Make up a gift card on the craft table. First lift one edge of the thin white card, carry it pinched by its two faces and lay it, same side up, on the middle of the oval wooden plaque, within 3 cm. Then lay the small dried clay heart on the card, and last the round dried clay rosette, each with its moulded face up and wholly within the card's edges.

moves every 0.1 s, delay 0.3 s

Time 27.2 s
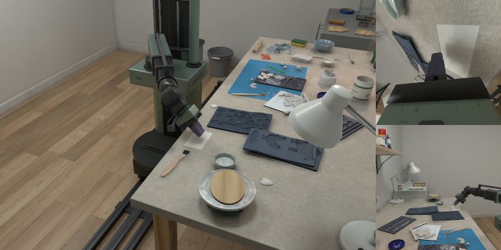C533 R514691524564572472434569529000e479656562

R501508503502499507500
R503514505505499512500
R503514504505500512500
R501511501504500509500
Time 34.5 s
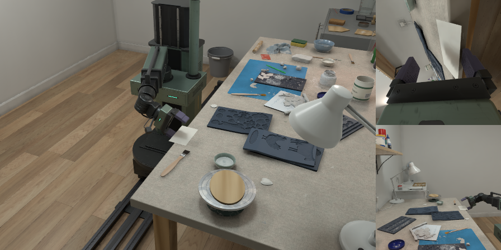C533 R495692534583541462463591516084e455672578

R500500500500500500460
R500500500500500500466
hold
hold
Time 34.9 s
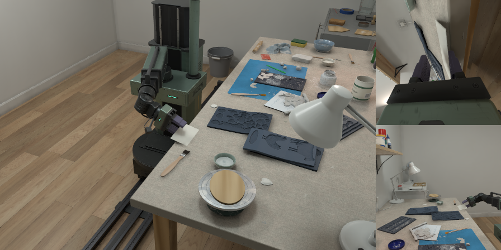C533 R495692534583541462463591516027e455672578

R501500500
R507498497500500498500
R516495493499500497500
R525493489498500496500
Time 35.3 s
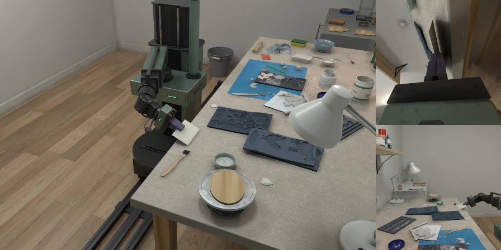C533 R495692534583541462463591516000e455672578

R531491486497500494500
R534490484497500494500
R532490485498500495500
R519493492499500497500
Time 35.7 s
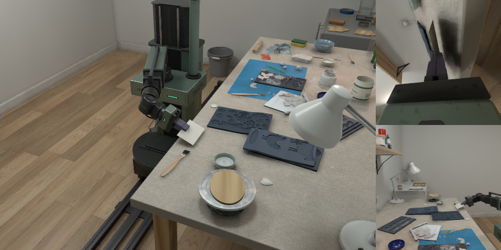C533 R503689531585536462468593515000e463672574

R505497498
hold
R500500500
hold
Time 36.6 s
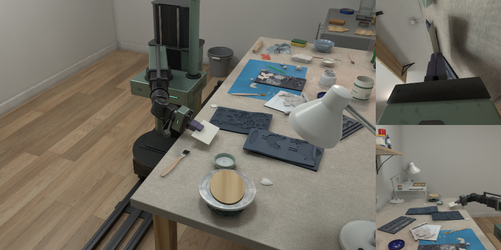C533 R514685526587529461473596512000e469670570

R500473500e499479500
R500476500e500479500
R500478500e500479500
R500484500e501481499
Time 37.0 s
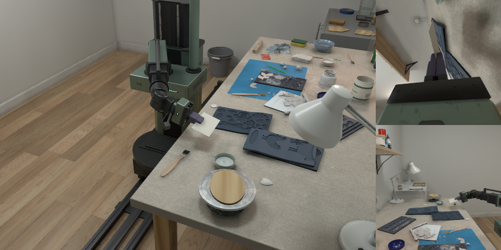C533 R514674526588527461475596511000e469660570

R500492500
hold
hold
B502500500
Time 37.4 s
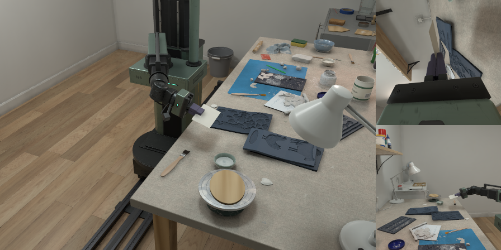C533 R514666526587529461474596512000e469652570

B508500500
B517500500
B527500500
B536500500
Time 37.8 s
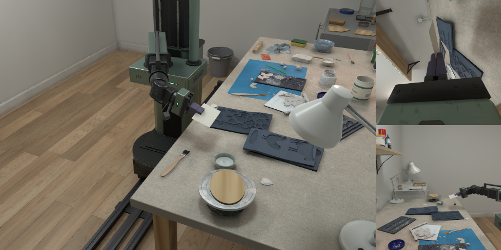C533 R514666525587529461474596512000e469652569

B543500500
B550501500
B556501500
R500500499 B560500500
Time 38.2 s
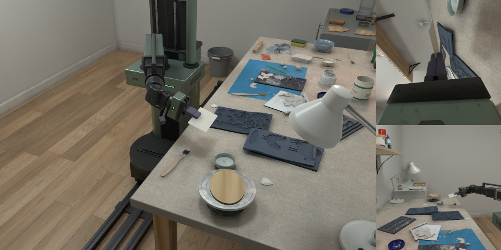C533 R509666513587529461474596512000e462652555

B563500500
B566500500
B567500500
B567501500
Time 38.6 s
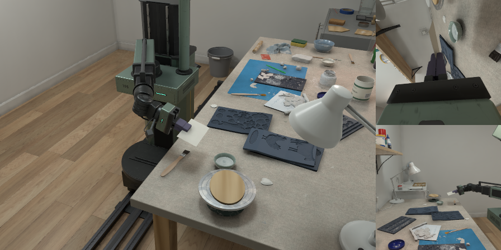C533 R498666490587529461474596512000e452652531

B566501500
B563500500
B560500499
B555500499
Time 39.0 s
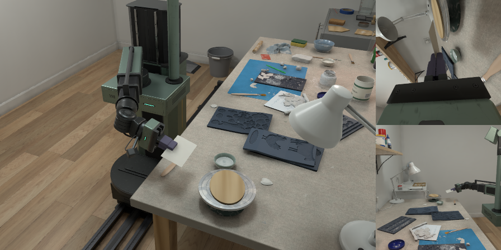C533 R487666462587529461474596512000e440652503

B549500500
B541500501
B534500500
B526501500
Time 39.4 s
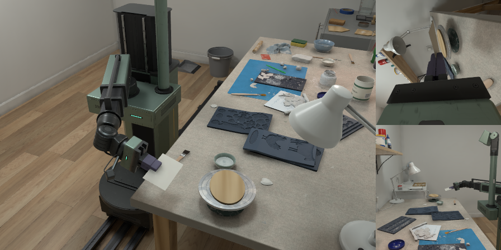C533 R475666436587529461474596512000e430652480

B517501500
B508499500
hold
hold
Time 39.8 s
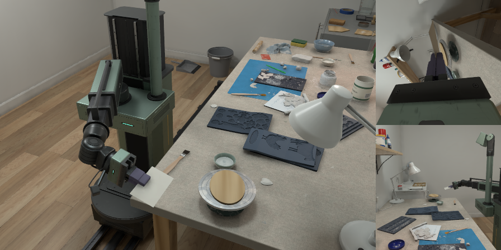C533 R471667425587529461474596512000e425652469

hold
hold
hold
R511501503500498501500
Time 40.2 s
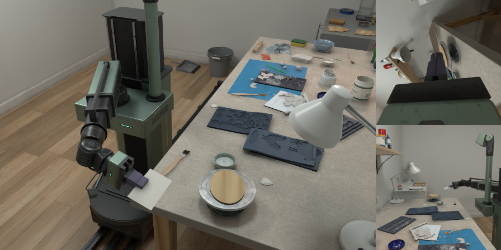C533 R470666425587529461474596512000e425652469

R524502507501496501500
R536503510501493502500
R543504512501492503500
R546505513501491503500
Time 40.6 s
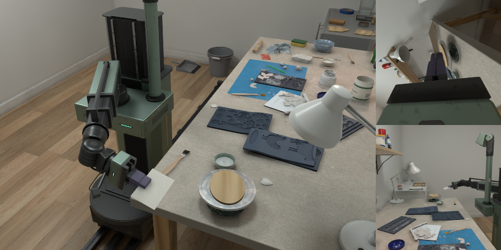C533 R477667427589530465472595511000e429652469

R546504514501491503500
R547504513501491502500
R547504513500491503500
R546505513500491503500
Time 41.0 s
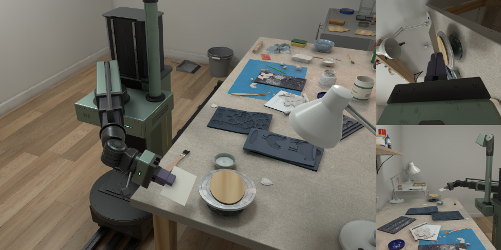C533 R495669432591534476467594509000e444652468

R546504514501491503500
R546504513501491502500
R544504512500491503500
R527507508500495504500
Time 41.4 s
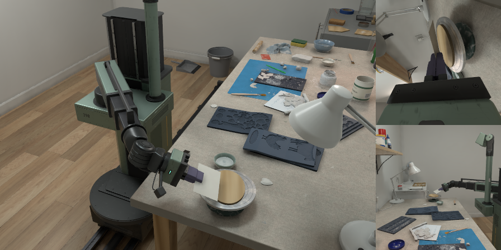C533 R516671438592538488462592505000e462652466

R509508503501498505500
R501507500501499504500
R501505499500500503514
hold
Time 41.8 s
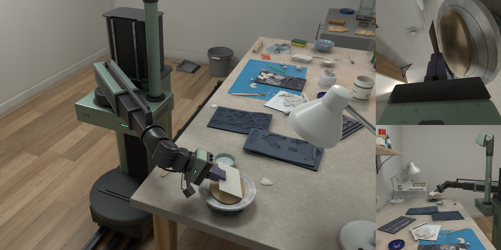C533 R528673441590544496456590502000e473652465

hold
hold
hold
hold
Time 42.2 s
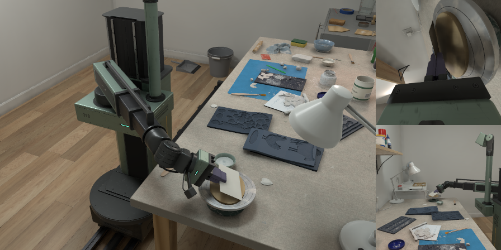C533 R529675441589546496454589502011e474652465

R499501500500500501500
R498503500500500502500
R496505500500500504500
R494506501500500504500
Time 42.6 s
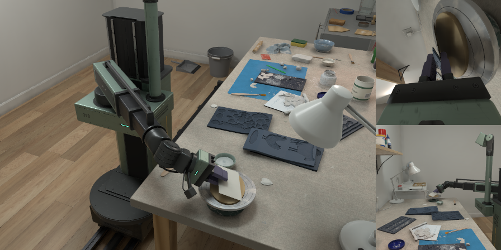C533 R528675441588547496453588502014e474652465

R492504501
R491502500500500501500
R489501500
R487500501
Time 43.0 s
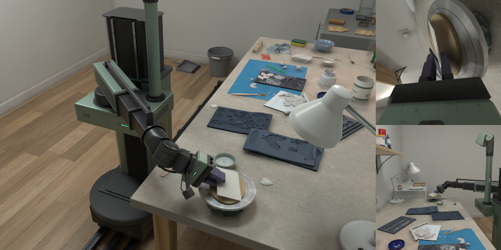C533 R526677441586550496450586502014e472652465

R486500501
R483498501500500499500
R481496501500500497500
R488497501
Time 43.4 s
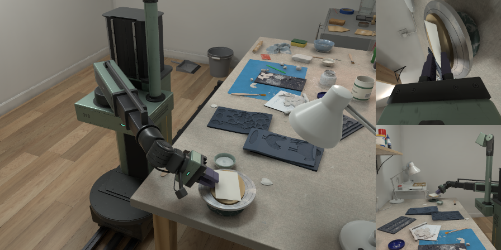C533 R520677441586551496449586502014e468652466

hold
hold
R506497509496500498503
R513494520492500496510
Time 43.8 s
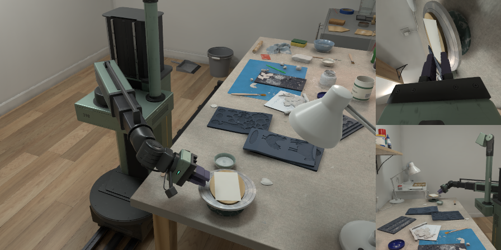C533 R515676442587548496452588502014e463652467

R522493529487500496500
R530493534483500497517
R534495535482500500500
R537498531482500502507
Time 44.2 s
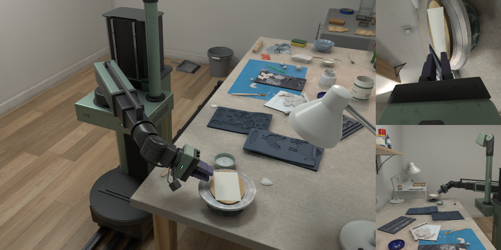C533 R521674449589544491455589491024e466652476

R541504526483498506500
R543509521486497509506
R544514516489496512500
R544518512491496515504
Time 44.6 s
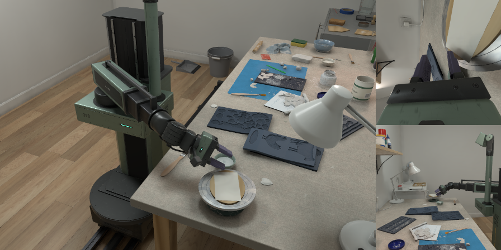C533 R538673463588543480452581467038e479652493

R542521507491495518500
R538521503489493519500
R529518497488491518500
R520515494487490518500
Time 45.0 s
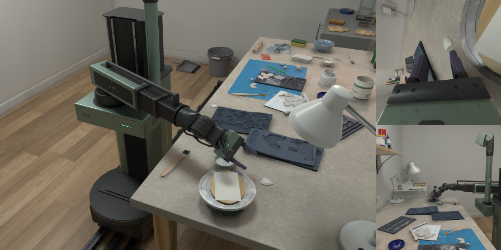C533 R557681469578559477439562452048e501652497

R515513492486490517500
R512512492486489516500
R508511491487488516500
R505509491488488516500
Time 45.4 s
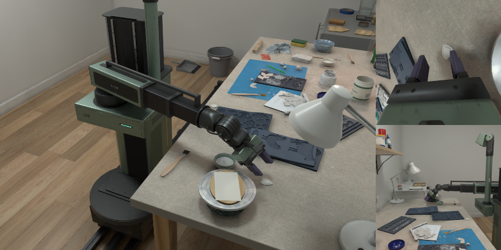C533 R567688466563573474434533432048e517652495

R503506492491490513500
R501505494494493509500
R499503497497496505500
hold
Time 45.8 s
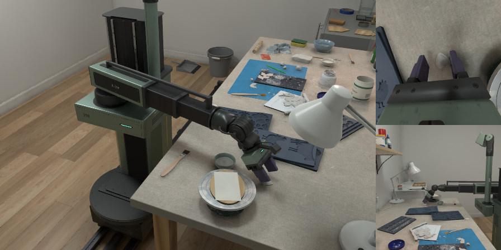C533 R570692462550581470444503417048e525652492

R500499500500500500500
hold
R500500500
hold
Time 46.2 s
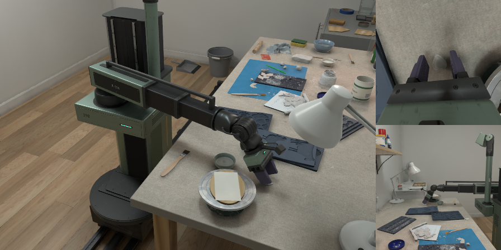C533 R570692462548582469446500416048e526652492

R501503500501500502500
R502506499503500505500
R503508499505500508500
R502508499506500509500
R501507500505500508500
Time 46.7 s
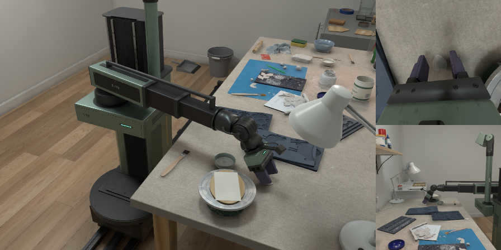C533 R570693462546584470446500416048e528652491

R500506500504500506500
hold
R500502500501500501500
R500501500
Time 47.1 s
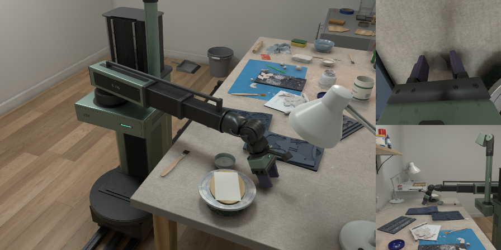C533 R571696462536590477446500416048e534652487

R500501500500500500484
hold
hold
hold
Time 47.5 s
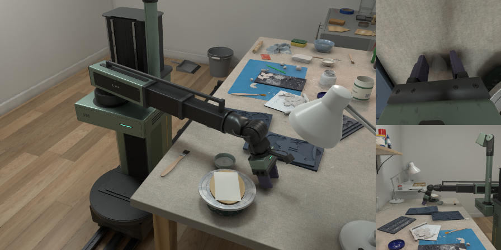C533 R571697461534591478446500416048e534652487

hold
hold
hold
hold
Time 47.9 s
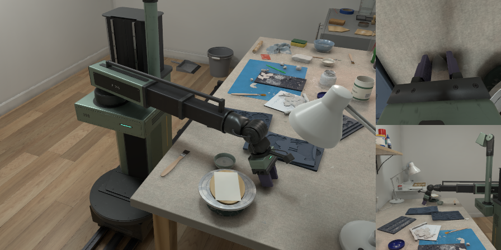C533 R571697462534591478446500416035e534652487

R500499499
R500493499e500492499
R501483499500500500500e500484500
R500476500e500478500
R500473500e498478502
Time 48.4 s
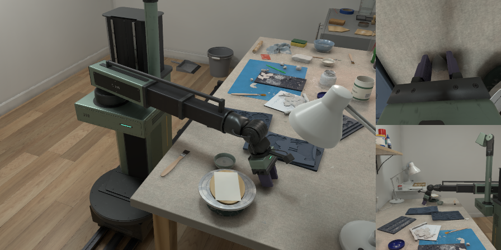C533 R571696461534591478446500416035e534651487

R500472500e498478502
R500473500e499479501
R500478500e501479499
R500486500e502485499
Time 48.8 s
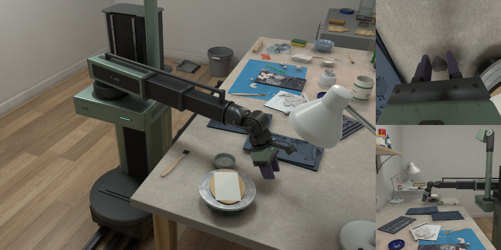C533 R571685461535591478446500416035e534641487

hold
hold
hold
hold
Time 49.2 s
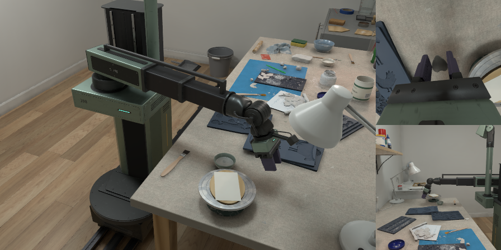C533 R571679461534591478446500416035e534634487

R491498494498502497500
R481495486496504494500
R471492479494505492500
R465492474494506492500
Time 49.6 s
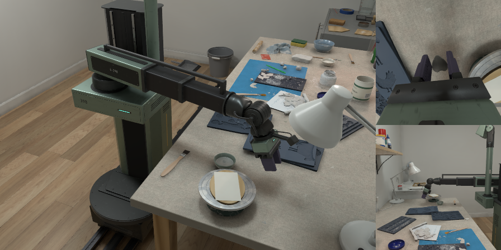C533 R569679460535591477445500416035e532635487

R461493472495507494500
R460496471497508496500
R460498471498508498500
R461499471499508500500
